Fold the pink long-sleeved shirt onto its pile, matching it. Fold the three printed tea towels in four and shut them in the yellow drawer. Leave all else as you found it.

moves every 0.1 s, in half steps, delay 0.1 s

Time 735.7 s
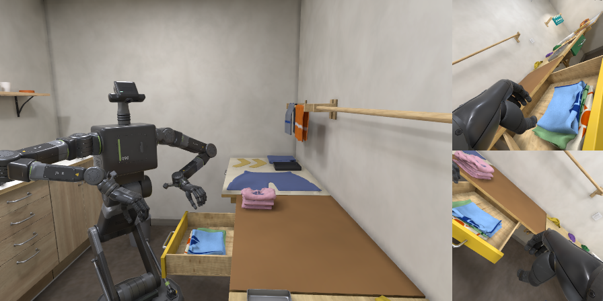C510 R413608497518598500598482498043t515518625i521576625m503575626r487576622l473578610e305552482 L461633591539582458444557560032t515477625i521429625m504430625r488429622l472427609e469578686

R501498499
L500500500
B501498502
B502492509
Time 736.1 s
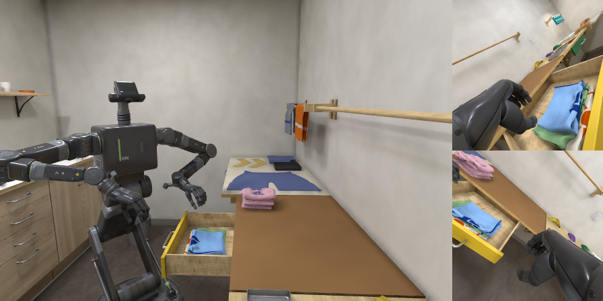C510 R413608496518598500598482498043t515518625i521576625m503575626r487576622l473578610e305552482 L460633591539582459444557559032t515477625i521429625m504430625r488429622l472427609e469578686

B504483519
B507473530
B510463540
B512456548
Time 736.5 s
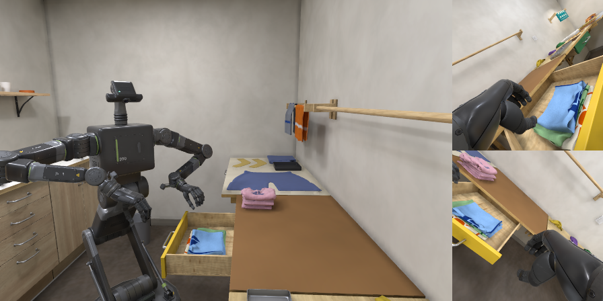C510 R416608493518598500598482504043t515518625i521576625m503575626r487576622l473578610e307552474 L457633590542582461440557556032t515477625i521429625m504430625r488429622l472427609e461578685

B514449556
B516444563
B518438569
B519435573
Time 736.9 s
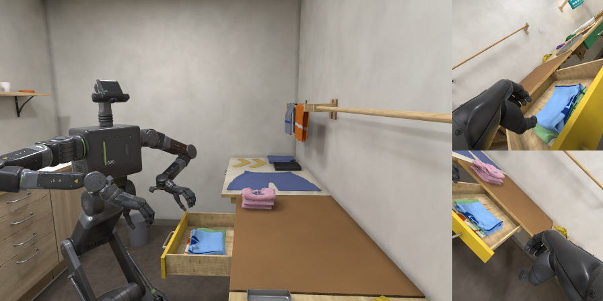C510 R422608482517598503596482520043t515518625i521576625m503575626r487576622l473578610e318552448 L446633585548582468431557545032t515477625i521429625m504430625r488429622l472427609e437578680

B519434574
B520433575
B520433575
B520435572
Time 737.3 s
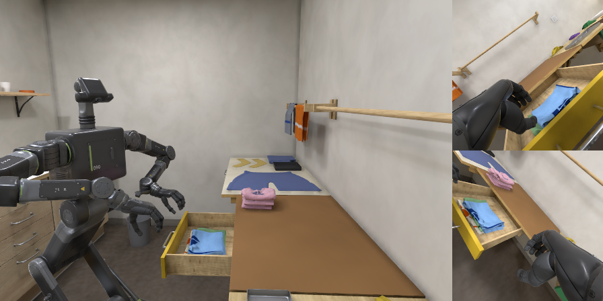C510 R432608470516598507590482540043t515518625i521576625m503575626r487576622l473578610e338552415 L434633576554582480424557529032t515477625i521429625m504430625r488429622l472427609e405578668

B518439569
B516444562
B514449557
B512456549
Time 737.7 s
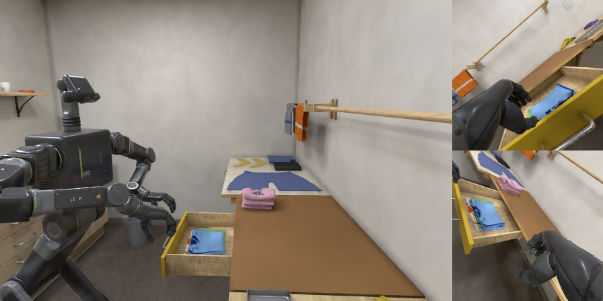C510 R444608462514598510580482557043t515518625i521576625m503575626r487576622l473578610e363552389 L426633566556582490419557514032t515477625i521429625m504430625r488429622l472427609e379578650

B510465539
B507472530
B504482520
B502492510
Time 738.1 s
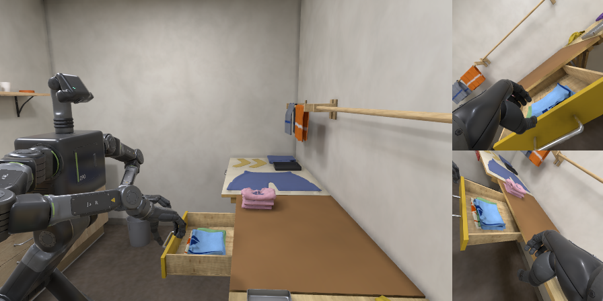C510 R452608458513598512574482565043t515518625i521576625m503575626r487576622l473578610e381552376 L422633560557582497418557505032t515477625i521429625m504430625r488429622l472427609e365578637

hold
hold
hold
hold
